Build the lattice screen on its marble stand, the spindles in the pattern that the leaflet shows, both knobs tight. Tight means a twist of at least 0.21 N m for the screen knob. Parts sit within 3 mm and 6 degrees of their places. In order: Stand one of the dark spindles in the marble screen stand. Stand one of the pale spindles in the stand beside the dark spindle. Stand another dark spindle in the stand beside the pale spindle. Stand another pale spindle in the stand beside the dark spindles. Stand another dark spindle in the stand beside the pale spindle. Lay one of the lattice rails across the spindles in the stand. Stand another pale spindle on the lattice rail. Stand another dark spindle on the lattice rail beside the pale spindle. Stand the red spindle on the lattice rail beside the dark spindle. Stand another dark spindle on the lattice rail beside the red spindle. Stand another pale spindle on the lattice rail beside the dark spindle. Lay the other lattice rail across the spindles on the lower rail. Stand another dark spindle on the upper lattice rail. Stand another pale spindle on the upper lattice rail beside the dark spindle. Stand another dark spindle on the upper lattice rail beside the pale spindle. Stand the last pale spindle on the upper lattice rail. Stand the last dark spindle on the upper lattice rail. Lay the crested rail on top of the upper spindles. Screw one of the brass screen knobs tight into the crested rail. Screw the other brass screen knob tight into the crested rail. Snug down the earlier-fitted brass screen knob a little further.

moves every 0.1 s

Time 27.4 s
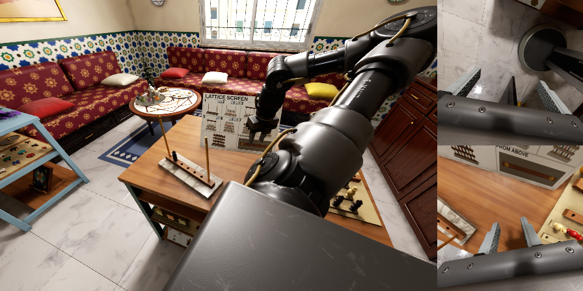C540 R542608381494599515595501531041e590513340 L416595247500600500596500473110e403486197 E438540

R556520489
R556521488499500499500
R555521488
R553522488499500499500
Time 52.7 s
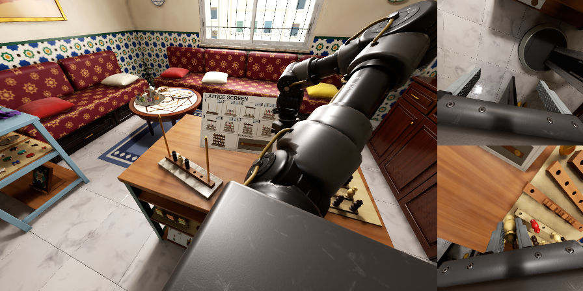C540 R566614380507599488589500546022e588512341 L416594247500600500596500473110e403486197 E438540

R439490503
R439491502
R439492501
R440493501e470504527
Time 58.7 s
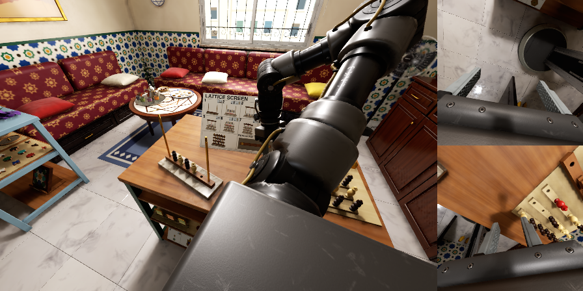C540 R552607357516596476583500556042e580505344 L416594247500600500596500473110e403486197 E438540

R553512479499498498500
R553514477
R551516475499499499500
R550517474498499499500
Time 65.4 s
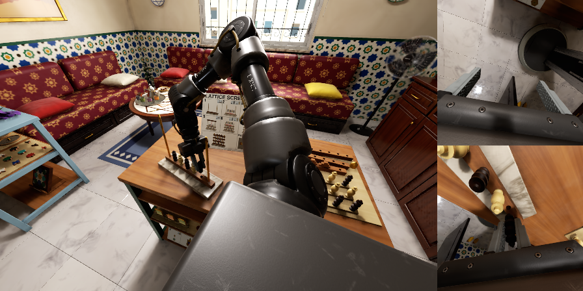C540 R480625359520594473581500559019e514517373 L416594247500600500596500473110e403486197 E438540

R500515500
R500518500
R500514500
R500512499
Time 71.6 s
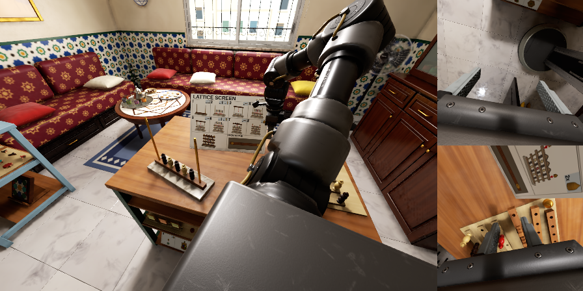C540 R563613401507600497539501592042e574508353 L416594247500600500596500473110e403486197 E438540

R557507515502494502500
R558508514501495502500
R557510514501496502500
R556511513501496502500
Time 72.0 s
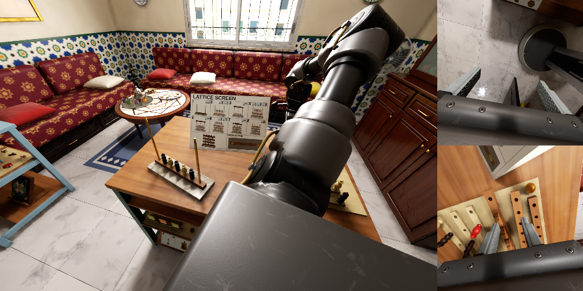C540 R586616406503600498533501594042e578512352 L416594247500600500596500473110e403486197 E438540

R557513512501496502500
R556513511501497501500
R555514510501498501500
R553515510501498501500
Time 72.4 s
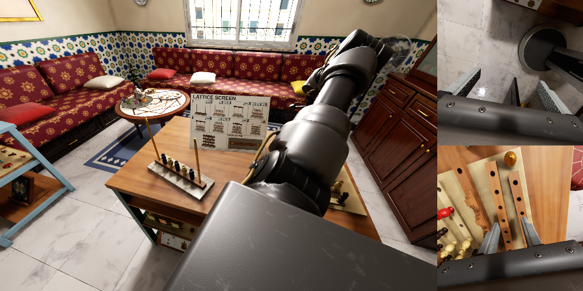C540 R609622411501600499529501596042e581522355 L416594247500600500596500473110e403486197 E438540

R549517509501498501500
R537517507501498500500
R524515505501498500500
R512509502
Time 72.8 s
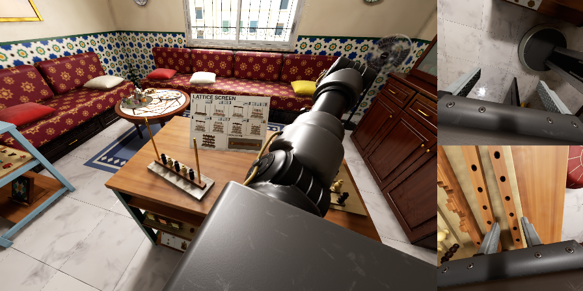C540 R622628413500600500526500597042e583536358 L416594247500600500596500473110e403486197 E438540

hold
hold
hold
hold
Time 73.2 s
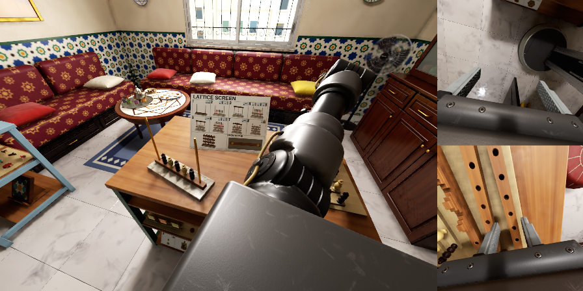C540 R623628413500600500526500597042e584537358 L416594247500600500596500473110e403486197 E438540

R499510501
R499520501
R499531501
R500535500
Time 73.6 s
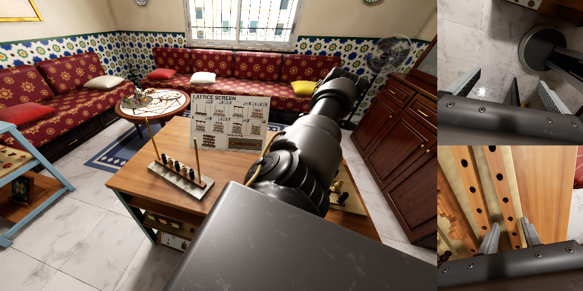C540 R623637413500600500526500597042e584542359 L416594247500600500596500473110e403486197 E438540

R499533500
R500524500
R500512500
R500504500
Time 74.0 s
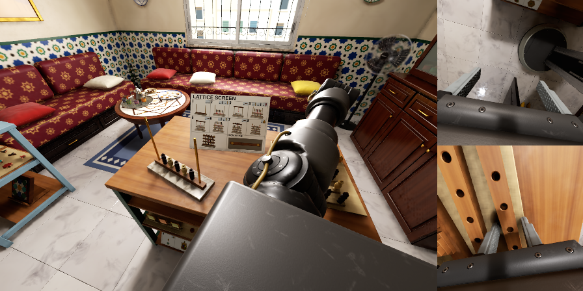C540 R622646414500600500526500597042e584550360 L416594247500600500596500473110e403486197 E438540

hold
R500500499500500500460
R500500499500500500460
R500500500500500500460
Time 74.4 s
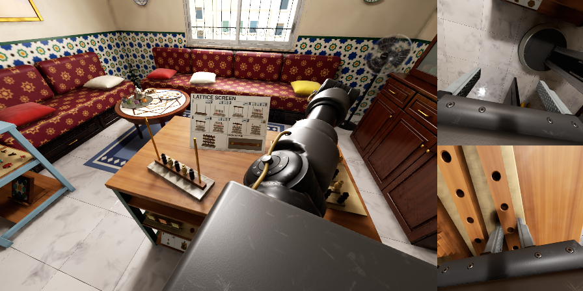C540 R622646413500600500526500597026e584550360 L416594247500600500596500473110e403486197 E438540

R500499500
hold
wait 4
R501499499
hold
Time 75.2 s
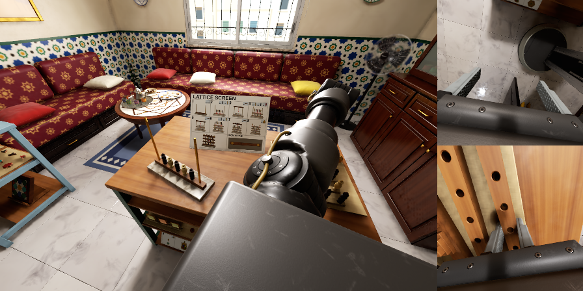C540 R623646413500600500526500597025e584550360 L416594247500600500596500473110e403486197 E438540

hold
R499499500
hold
R500497500
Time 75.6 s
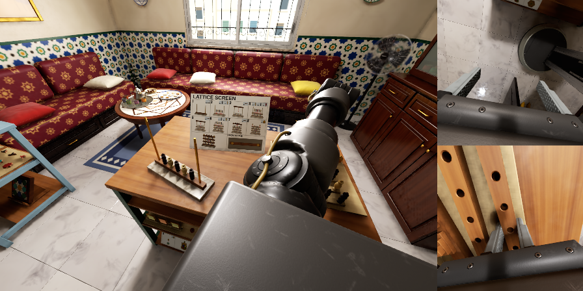C540 R623645413500600500526500597025e584550360 L416594247500600500596500473110e403486197 E438540

R500489500
R500479499
R495468497500501500500
R489461495
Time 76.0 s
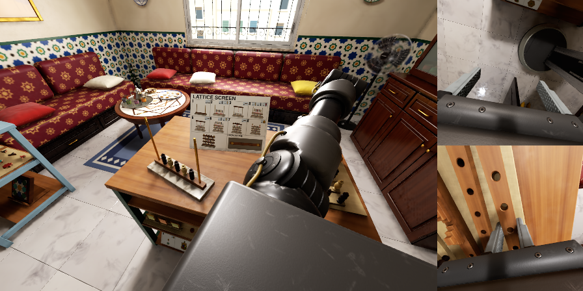C540 R621637413500600500527500596025e584543359 L416594247500600500596500473110e403486197 E438540

R480454493500501500500e500454489
R473451491
R468450489500501501500
R467451487500502501500
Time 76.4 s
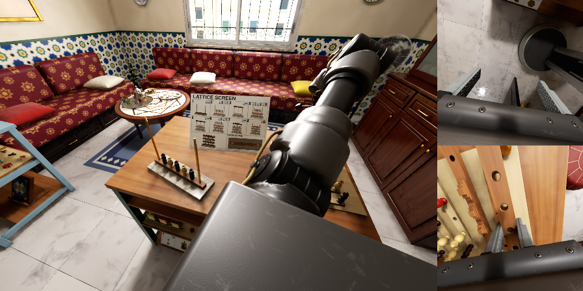C540 R611618409501600501528499596025e583524354 L416594247500600500596500473110e403486197 E438540

R466452487
R465454487499502501500
R464455487499502501500
R464456487499503501500
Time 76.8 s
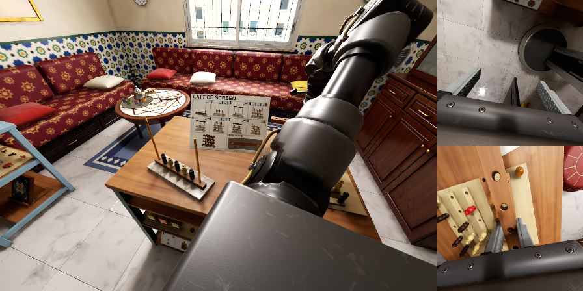C540 R597599405500600500530500595025e579506346 L416594247500600500596500473110e403486197 E438540

R463458486
R460458485500502500500
R458461485500502500500e489472478
R456463486500502501500e489475480
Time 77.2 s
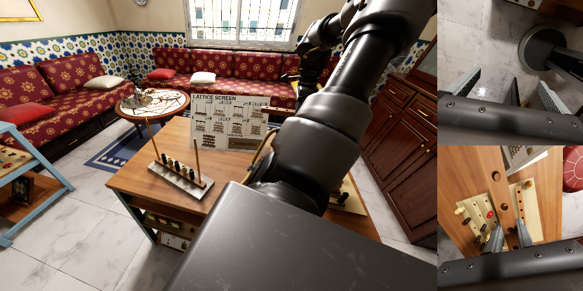C540 R581583399501600500533499594025e574492337 L416594247500600500596500473110e403486197 E438540

R454467486500502501500e489479483
R453470487499502501500e494486486
R450473486499502501500e502495490
R449476487e507503497
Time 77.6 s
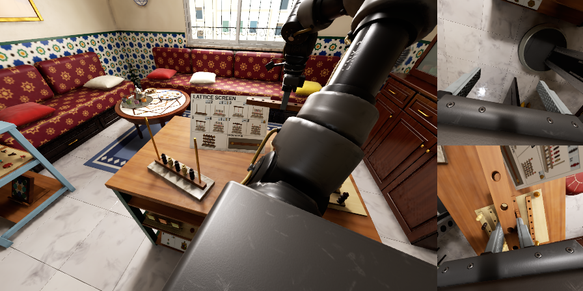C540 R562572394501600500535500594025e571486331 L416594247500600500596500473110e403486197 E438540

R447480487500502501500e507507503
R446484487e499503506
R445487487e490498507
R443490487
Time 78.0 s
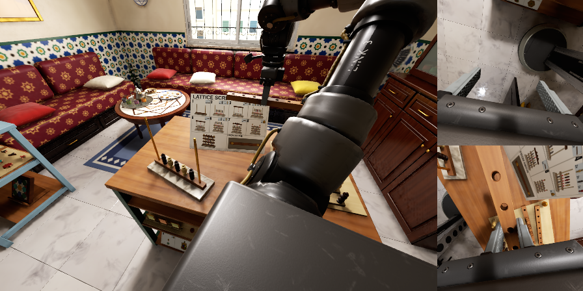C540 R540565389501600500536499593025e571487332 L416594247500600500596500473110e403486197 E438540

R442492487500501501500
R442493487500502501500
R443495487500503501500
R443497487499503501500e477502520
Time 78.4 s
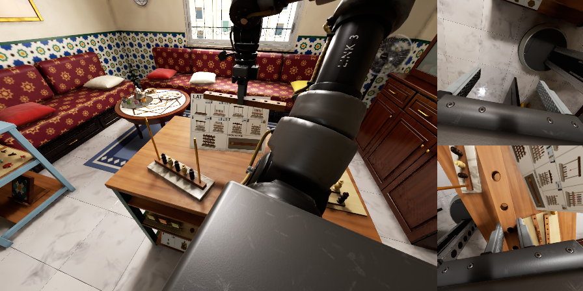C540 R517563384501600501538499592025e562484337 L416594247500600500596500473110e403486197 E438540

R442498487499503501500e475504521
R442500488499503501500e470501518
R442502487500504501500e466498514
R443503486500504501500e466503518
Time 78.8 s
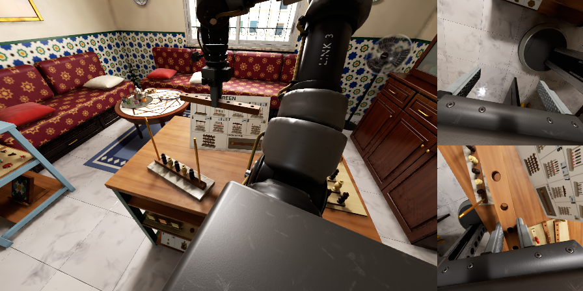C540 R494563379501600501543499591025e549484344 L416594247500600500596500473110e403486197 E438540

R442505485500505501500e463505518
R443508486499506502500e460504515
R444510486499506502500e458507515
R444510486500506501500e457507513
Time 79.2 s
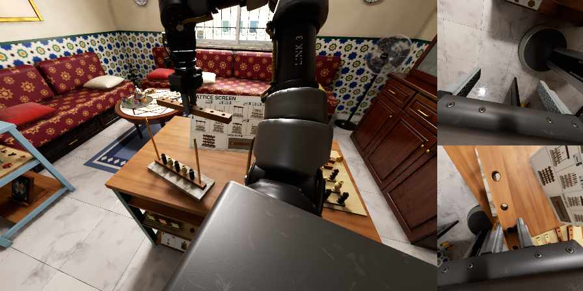C540 R472567373501600500549500587025e533486350 L416594247500600500596500473110e403486197 E438540

R447512487500506501500e457510512
R452513488500506501500e459511511
R463513491e469511508
R475512494500503501500
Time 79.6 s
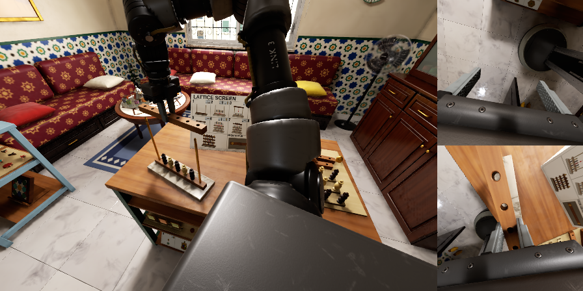C540 R455572369501600500554499584025e517489354 L416594247500600500596500473110e403486197 E438540

R488508497
R496503499
hold
hold
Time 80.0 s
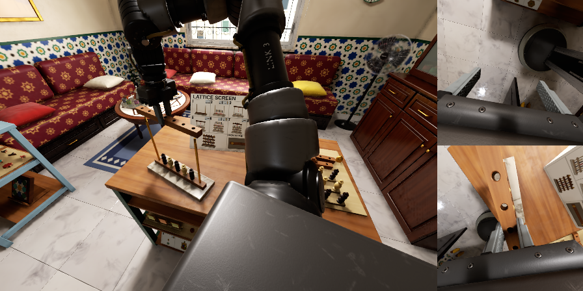C540 R452573368500600500555500583025e514490355 L416594247500600500596500473110e403486197 E438540

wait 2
R500504500
R500509501e500509508
R500511501e500512511
R500510501e500511510
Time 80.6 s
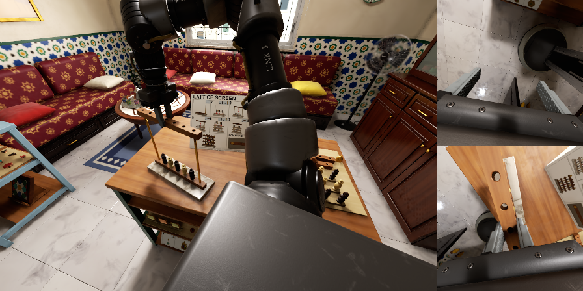C540 R452576369500600500555500583025e514493357 L416594247500600500596500473110e403486197 E438540

R500509500
R500509499
hold
hold
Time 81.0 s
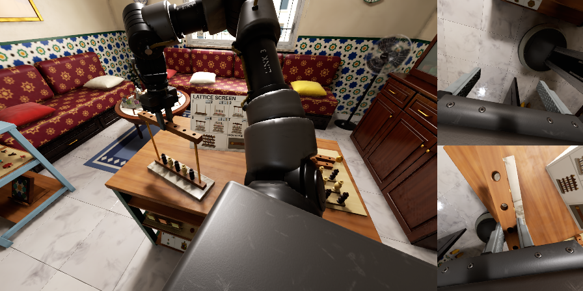C540 R452579369500600500555500583025e513496359 L416594247500600500596500473110e403486197 E438540

hold
R500510500
R500522499
R501535500
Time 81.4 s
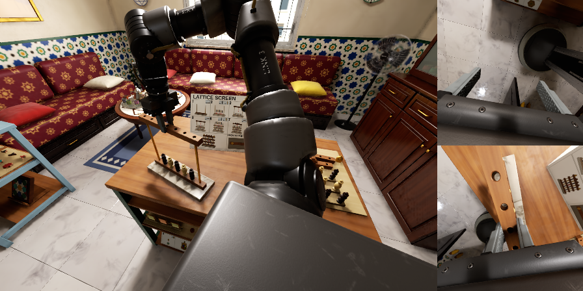C540 R452582369500600500555500583025e513497361 L416594247500600500596500473110e403486197 E438540

R500541500
R500544500
R500544500
R500545500
